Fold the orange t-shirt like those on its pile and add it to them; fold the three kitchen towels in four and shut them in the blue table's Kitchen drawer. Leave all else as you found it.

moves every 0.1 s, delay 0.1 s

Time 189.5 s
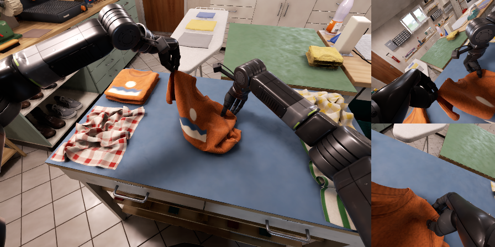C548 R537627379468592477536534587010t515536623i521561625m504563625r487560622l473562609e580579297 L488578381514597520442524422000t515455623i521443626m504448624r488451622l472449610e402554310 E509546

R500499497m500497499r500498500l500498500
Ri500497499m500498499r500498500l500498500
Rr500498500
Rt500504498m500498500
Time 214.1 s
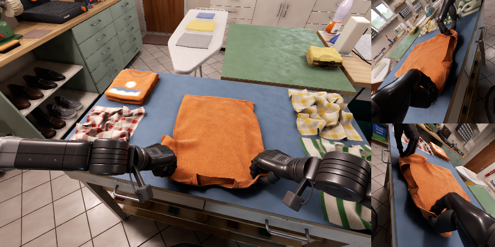C548 R553627309498600503446496584000t516543622i521557625m504556624r487553622l472554609e631577241 L483628313503600502422504437000t515455622i521443626m504448624r488451622l472449610e384572294 E509546

hold
E498502
E488515
E472533
E463545
E467539
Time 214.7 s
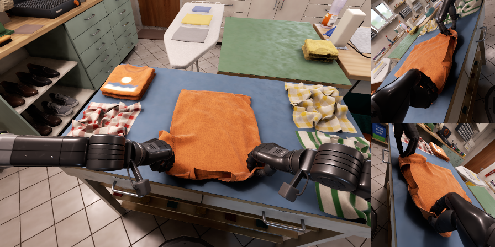C552 R548626313498600503441496581000t516543622i521557625m504556624r487553622l472554609e630576249 L479626313503600502426504433000t515455622i521443626m504448624r488451622l472449610e380571288 E505550

hold
hold
hold
hold
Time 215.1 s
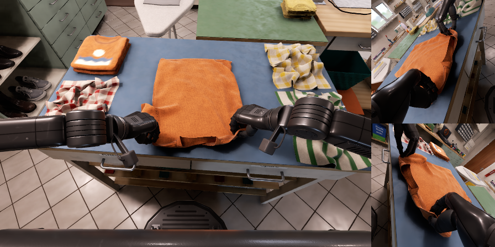C558 R541624318498600503434496575000t516543622i521557625m504556624r487553622l472554609e628573263 L471624312503600503433504426000t515455622i521443626m504448624r488451622l472449610e376569278 E500556

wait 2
R500501495 L500501497500501501500
R500503491499499499500 L500503495499503501500
R501504489 L500504493499504501500
R501503490498500499500 L500503494499503501500
